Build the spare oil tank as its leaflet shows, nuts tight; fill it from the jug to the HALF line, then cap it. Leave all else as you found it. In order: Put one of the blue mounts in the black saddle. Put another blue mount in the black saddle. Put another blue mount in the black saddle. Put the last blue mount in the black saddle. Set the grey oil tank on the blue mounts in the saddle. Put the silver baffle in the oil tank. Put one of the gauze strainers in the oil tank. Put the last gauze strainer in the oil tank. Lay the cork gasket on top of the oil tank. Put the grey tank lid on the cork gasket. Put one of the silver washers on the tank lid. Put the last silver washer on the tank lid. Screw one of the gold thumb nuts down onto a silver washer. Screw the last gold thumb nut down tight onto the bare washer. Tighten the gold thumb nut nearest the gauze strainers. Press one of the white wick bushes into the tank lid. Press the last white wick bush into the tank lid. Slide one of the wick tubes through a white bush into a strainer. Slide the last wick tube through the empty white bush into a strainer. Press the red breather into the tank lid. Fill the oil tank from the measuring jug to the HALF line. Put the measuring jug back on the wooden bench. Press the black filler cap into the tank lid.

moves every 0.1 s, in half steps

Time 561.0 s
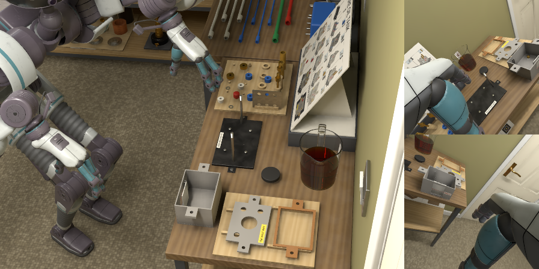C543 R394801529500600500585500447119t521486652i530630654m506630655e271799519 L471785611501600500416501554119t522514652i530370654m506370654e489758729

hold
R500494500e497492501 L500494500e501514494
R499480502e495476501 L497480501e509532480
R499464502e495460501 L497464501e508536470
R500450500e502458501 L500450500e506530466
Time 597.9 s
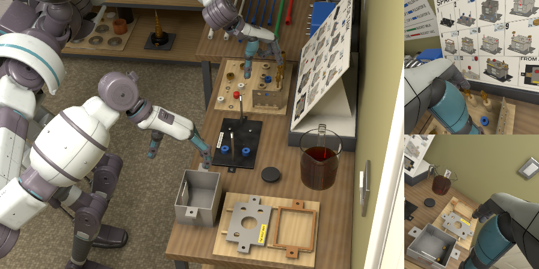C543 R464778524500600500598500482119t521486652i530630654m506630655e354776469 L526811652511598482413500451071t522506653i521384656m508445593e468741758

Lt500490500i500505498
Lt500489500i500506499
Lt500489500i500507500
Lt500489500i500509500
Lt500489500i500510500
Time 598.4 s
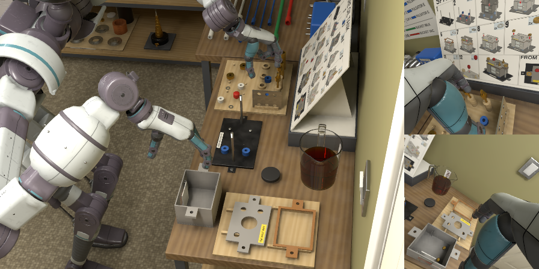C543 R464778524500600500598500482119t521486652i530630654m506630655e354776469 L526811652511598482413500451048t522489653i522396655m508445593e468742758

Lt500489500i500511500
Lt499490500i500511500
Lt500491500i501511500
Lt500491500i501511500
Lt500491500i500506500
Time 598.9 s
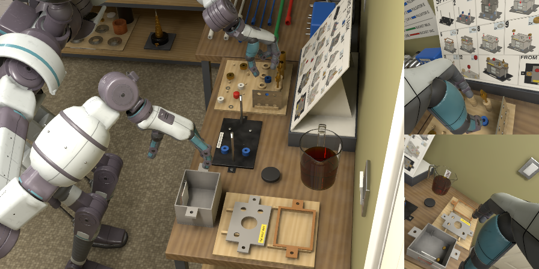C543 R464778524500600500598500482119t521486652i530630654m506630655e354776469 L526811652511598482413500451025t521474653i523413655m508445593e468742758

Lt500491500i500505500
Lt500499499i500504499
Lt501495498i502510498m500500497
Lt500499500i500501500m501500500
Lt500499500i500500501m500500501
Lt500493499i500505499m500500499
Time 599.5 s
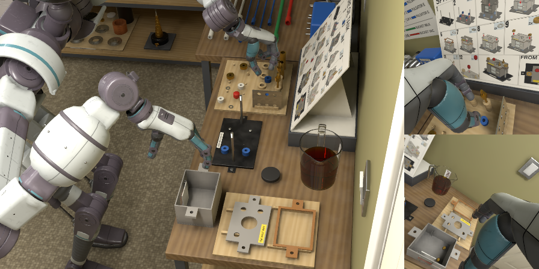C543 R464778524500600500598500482119t521486652i530630654m506630655e354776469 L526811652511598482413500451015t522468653i523419654m509446592e468742758

Lt500500501i500499500m500500501
Lt500500501
hold
hold
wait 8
L500504500
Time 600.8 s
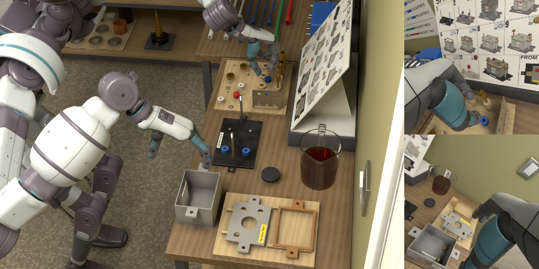C543 R464778524500600500598500482119t521486652i530630654m506630655e354776469 L526811652511598482413500451014t521466653i523418655m509446593e468742758

L500526500
L500550500e507518494
L500566500e507522496
L500562500
L500546500
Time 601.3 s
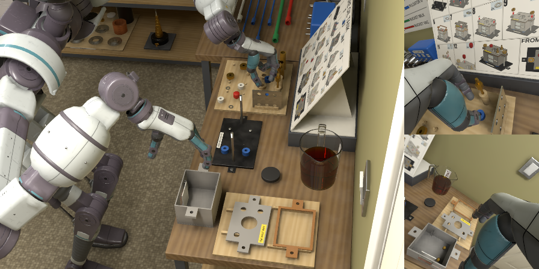C543 R464778524500600500598500482119t521486652i530630654m506630655e354776469 L526824652510598482413500451014t521466653i523418655m509446593e470747757

L502522500
L500510500
hold
hold
hold
L498522498
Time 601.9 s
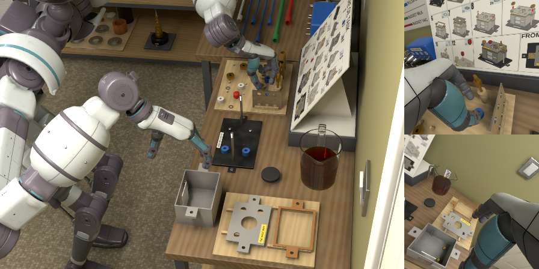C543 R464778524500600500598500482119t521486652i530630654m506630655e354776469 L526826652511598482413500451014t521466653i523418655m509446593e470748757

L497542497e505514497
L498552498
L500544500
L498534500
L500516500498502500500
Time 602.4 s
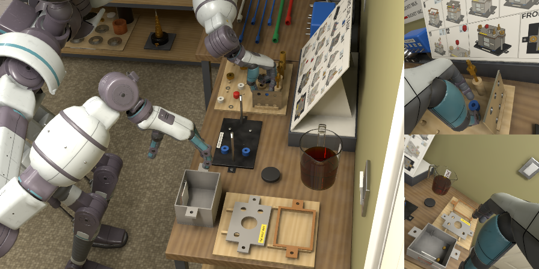C543 R464778524500600500598500482119t521486652i530630654m506630655e354776469 L525837652510598482413500451014t521466653i523418655m509446593e471753756

hold
L500502500500500500500
hold
Lt500496500i500502500
Lt500495500i500504500
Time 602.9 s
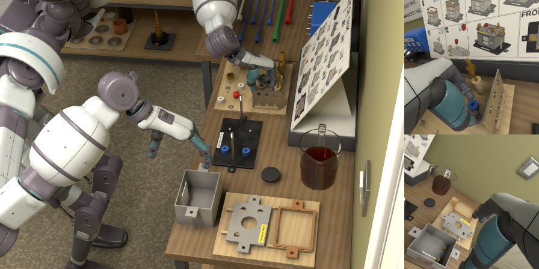C543 R464778524500600500598500482119t521486652i530630654m506630655e354775469 L525837652510598482413500451014t521466653i523418655m509446593e471754756

Lt500495500
Lt500495500i500504500
Lt500495500i501504501
Lt500498499i500501500
Lt500494498i501505498m500500498
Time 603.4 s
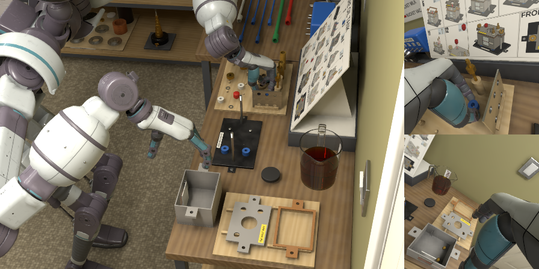C543 R464778524500600500598500482119t521486652i530630654m506630655e354775469 L525837652510598482413500451008t522462654i524422656m509446593e471754756

Lt500489497i501509497m500501496
L500488500t501488497i502510497
L500462500t501488497i501510497m500500496e497478503
L500452500t501490498i501509498m500500496e494472508
L500466500t501494499i500506499m500500496
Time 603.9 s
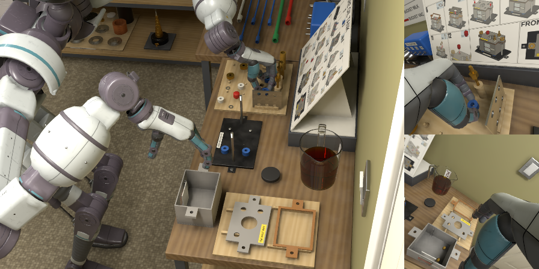C543 R464778524500600500598500482119t521486652i530630654m506630655e354776469 L525831652510598482413500451006t521460653i523423655m509446587e471751756

Lt502495499i501505499m500500496
L500500500m500500496
hold
Lt501495499m500499498
hold
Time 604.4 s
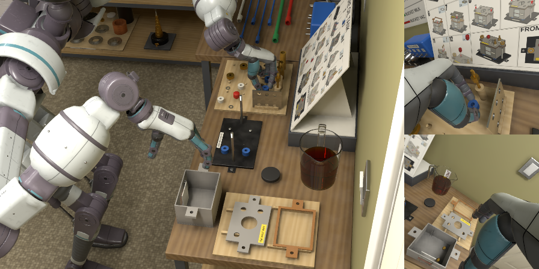C543 R464778524500600500598500482119t521486652i530630654m506630655e354776469 L526830652510598482413500451007t522461653i524422655m509446582e470750756

L500476500
L500434498e493470504
L495404487t501494498e495452495
L486402464e505450478
L476424438e520458454
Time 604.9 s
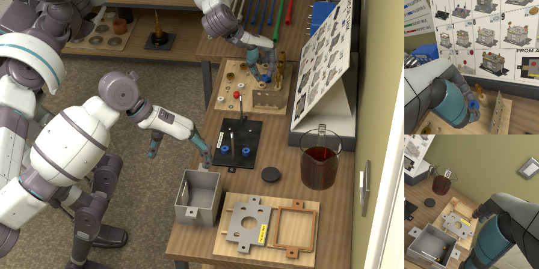C543 R464778524500600500598500482119t521486652i530630654m506630655e354776469 L524814649510598481413500451007t522461653i524422655m509445581e470742756

L470448414t501493498i501507498m500500499e533466431
L467470401t501492498i501508497m500500498e541470409
L464478395t500495499i500505498e541478402
L464484395500500500500t501494499i501506499e537482403
L463494400t501492498i501507498e534490398
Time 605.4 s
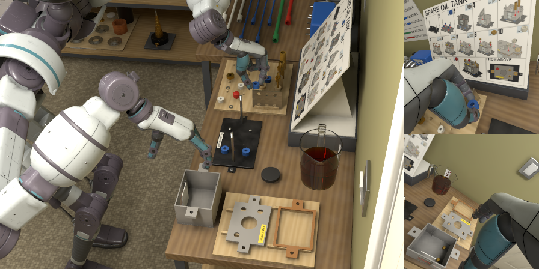C543 R464778524500600500598500482119t521486652i530630654m506630655e354776469 L516805625510598481413500451007t521461653i523422655m509445580e479735734

L468516413t501491498i501508498e529500411
L477548435t502490497i501510497m500499499e525522429
L488576464t502489497e519536459
L495588487i502511497e515548476
L500588498t501490498i501510498e512550489
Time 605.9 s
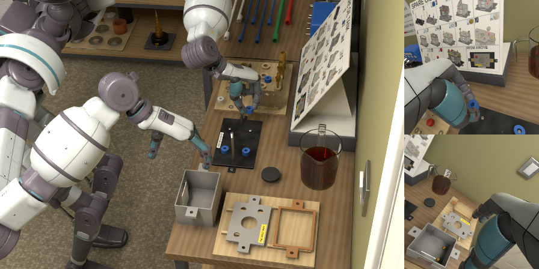C543 R464778524500600500598500482119t521486652i530630654m506630655e354776469 L511817610510598482413500451007t522460653i524423654m509444579e485741718

L500590502t501494499i501506499e509550494
Re500500500 L500574500t501495499i501505499m500500501e507540494
L500544500
L498522500t502493498i501507498
Lt501495499i500506498
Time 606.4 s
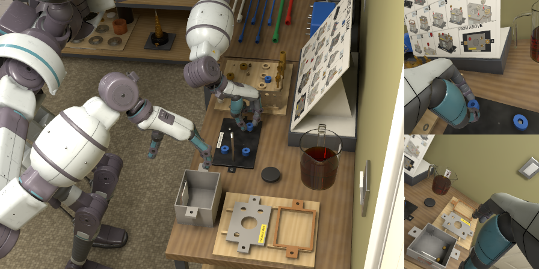C543 R464778524500600500598500482119t521486652i530630654m506630655e354776469 L511833610510598482413500451007t522461653i524422655m509444579e487749716

L500502502m500501501
Li501505499m500501502
hold
hold
L502504500
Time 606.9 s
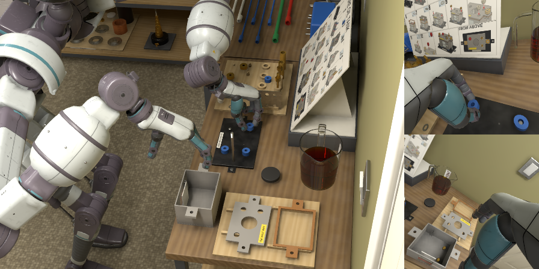C543 R464778524500600500598500482119t521486652i530630654m506630655e354776469 L511833610510598481413500451007t522461653i524422655m509445581e487750716

L502508500
L502512500502500500500
L502510502
L502510500
L500510500
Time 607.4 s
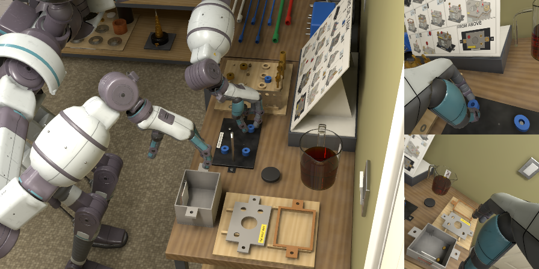C543 R464778524500600500598500482119t521486652i530630654m506630655e354776469 L512835610511598482413501451007t522461653i524422655m509445581e487751715

L500514500
L500518500t501494498i500506498
L500518500t501492498i500507498m500500499
L500520500t502491498i501508498m500499498
Lt501490497i501509497
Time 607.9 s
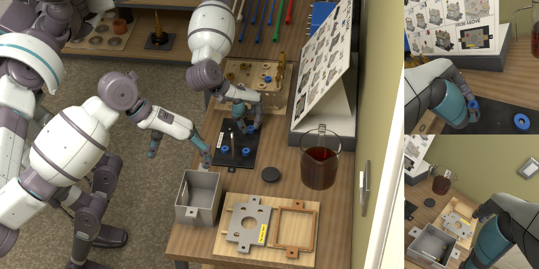C543 R464778524500600500598500482119t521486652i530630654m506630655e354776469 L512836610509598483412500452007t522461653i524423655m509445580e487752715

L498518500t501488497i502510497
Lm500500499
hold
Lt501491498i501507498
Lt500497499i500503499
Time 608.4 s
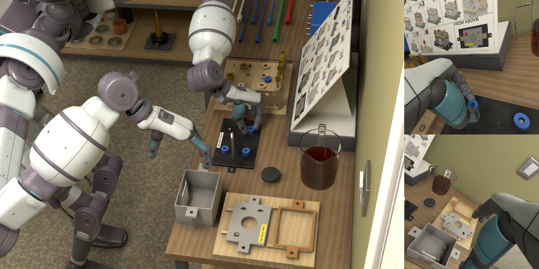C543 R464778524500600500598500482119t521486652i530630654m506630655e354776469 L512837610508598484412499452007t521461653i524423654m509444579e487752715

Lt500501500i499500500m500500501
Li500499500
Lt500501500
Li500499500
Lt501503500i500497500
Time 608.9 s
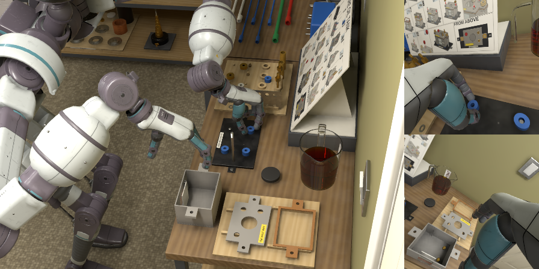C543 R464778524500600500598500482119t521486652i530630654m506630655e354776469 L512837610508598484412499452010t521463653i524422655m509444580e487752715

Lt500505500i499495500m500501504
Lm500501507
Lt500502500m500500507
L496508501m500499505
L496492501497498495500m499499504e499488504
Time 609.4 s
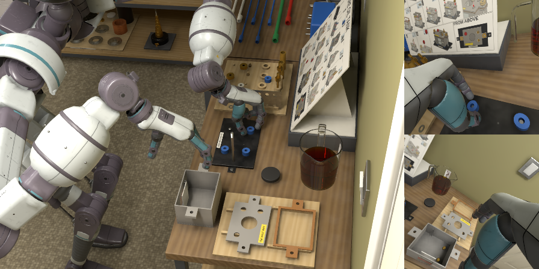C543 R464778524500600500598500482119t521486652i530630654m506630655e354776469 L512837610508598484412499452017t521468653i523417655m509445587e487752714

L496472501499498496500
L500466498513500503500m500500502
L501472494527500512500m500500502
L502484491525500513500
L503494493514500507500m500501502
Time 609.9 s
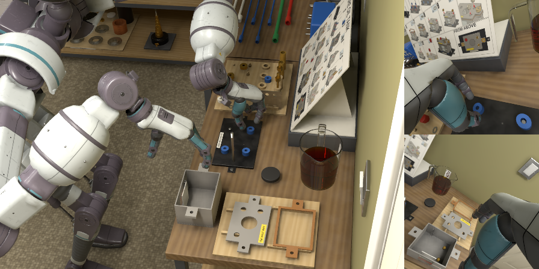C543 R464778524500600500598500482119t521486652i530630654m506630655e354776469 L512831610502600498413500452017t521468653i523416655m508445591e488746707

L502498500505500503500
hold
Lm500500501
hold
hold
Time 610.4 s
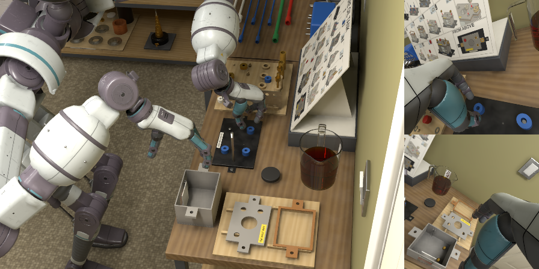C543 R464778524500600500598500482119t521486652i530630654m506630655e354776469 L512831610500600500413500452017t521468653i523416655m509446593e488746706

hold
Lt500501500i500497501m500500501
Lt500511502i500487503m499499511
Lt500527502i501472502m498482541
Lt500538499i505467499m497447556
